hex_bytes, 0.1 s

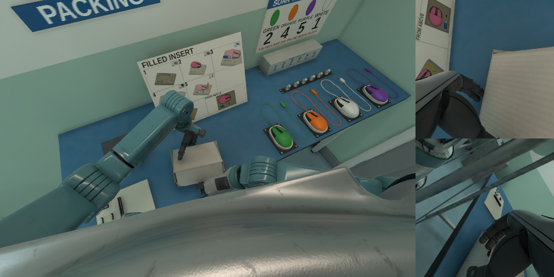R 19 608 147, -10 94 33, -96 0 -28, 41, tips 15 19 124, 21 76 126, 5 74 125. L -78 599 271, -23 82 -52, -32 -57 -76, 87, tips 15 4 124, 21 -98 125, 4 -98 125. Base. Head -13 62. Camera 686, 0 88 47, 100 0 0

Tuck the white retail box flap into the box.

7C280C8118008008008E98008008008008008008008008008008008008008008001C0800800800800800800800800800800800800800800
